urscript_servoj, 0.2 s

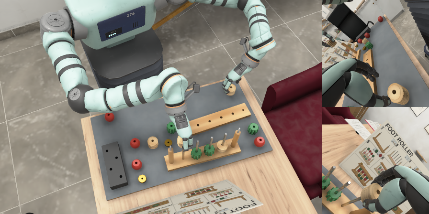R joints 96 26 -52 77 84 -122 112, 640 -2 187, 0 -1 -100, 98 -19 1, 30, tips 12 19 104, 17 61 105, 3 62 105. L joints 37 72 -14 106 130 -90 -21, 481 290 82, 1 0 -100, -22 98 -1, 45, tips 13 -10 104, 18 -68 105, 3 -69 106. Torso joints 153. Camera 990 -202 1077, -47 18 -86, 43 90 -5
servoj([1.6841, 0.4482, -0.9143, 1.3432, 1.4715, -2.1211, 1.9576]) # right
rq_move(159) # right
set_thumb([0.012, 0.019, 0.104]) # right
set_index([0.017, 0.061, 0.105]) # right
set_middle([0.003, 0.062, 0.105]) # right
servoj([0.6535, 1.2530, -0.2446, 1.8508, 2.2620, -1.5765, -0.3580]) # left
rq_move(111) # left
set_thumb([0.013, -0.010, 0.104]) # left
set_index([0.018, -0.068, 0.105]) # left
set_middle([0.003, -0.069, 0.106]) # left
set_torso([0.153])

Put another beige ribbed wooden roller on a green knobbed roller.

servoj([1.6766, 0.4491, -0.9141, 1.3459, 1.4593, -2.1106, 1.9541]) # right
rq_move(205) # right
set_thumb([0.013, 0.028, 0.102]) # right
set_index([0.018, 0.056, 0.104]) # right
set_middle([0.003, 0.058, 0.104]) # right
servoj([0.5907, 1.2717, -0.2169, 1.8523, 2.3112, -1.6023, -0.4416]) # left
set_thumb([0.012, -0.010, 0.104]) # left
